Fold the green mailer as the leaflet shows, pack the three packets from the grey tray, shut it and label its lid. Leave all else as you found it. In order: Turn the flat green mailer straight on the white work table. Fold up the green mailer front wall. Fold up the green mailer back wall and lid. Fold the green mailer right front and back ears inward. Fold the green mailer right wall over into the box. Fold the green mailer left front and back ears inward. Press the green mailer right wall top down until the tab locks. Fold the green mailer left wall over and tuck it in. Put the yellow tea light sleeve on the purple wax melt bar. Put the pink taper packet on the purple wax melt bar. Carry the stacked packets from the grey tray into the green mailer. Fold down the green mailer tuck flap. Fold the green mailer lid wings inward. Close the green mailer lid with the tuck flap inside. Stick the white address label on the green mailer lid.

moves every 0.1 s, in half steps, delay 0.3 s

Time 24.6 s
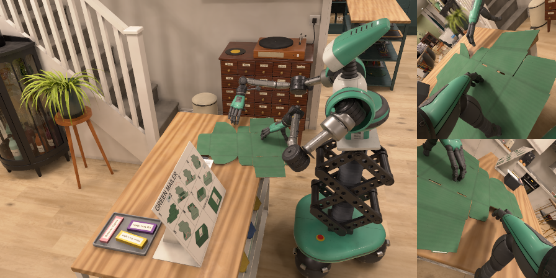C534 R531768703501600500464500407096t515463606i521629607m504630608r487631605l469625583e619725717 L577771647502600499588498453096t515511622i521384616m504377615r487381615l472385594e580733552

R497478456500496500500 Lt499499500
R505468476500492500500m500505498 Lt499500500
R511466482500486500500m501506498 Lt499501499i500499499m501507504
R516468485500480500500m501506498 Lt499502499
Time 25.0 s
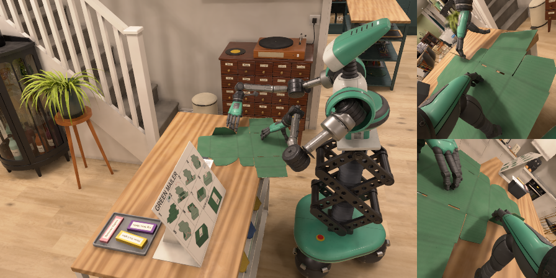C534 R527767687500600500470500405096t515463606i521629607m504626610r487631605l469625583e613725709 L577771647502600499589498454096t516510621i521383616m503378615r487381615l472385594e580733552

R522474488500478500500m500501500e498490510 Li500498499
R529484493500478500500m500499500 Li500499500
R535494497499482499500 Lt500500501
R540500499m500499500
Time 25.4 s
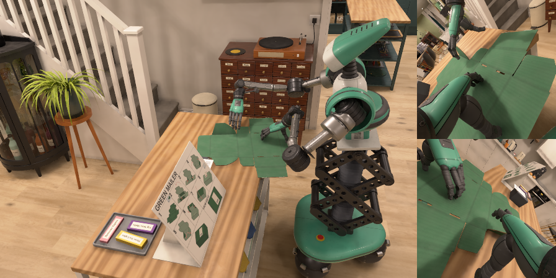C534 R530761682499600500480500402096t515463606i521629607m504632608r487631605l469625583e613725709 L577771647502600499589498454096t516512620i521382615m503378615r487381615l472385594e580733552

R540500499499496499500
R540504499
R538508500
R538512500
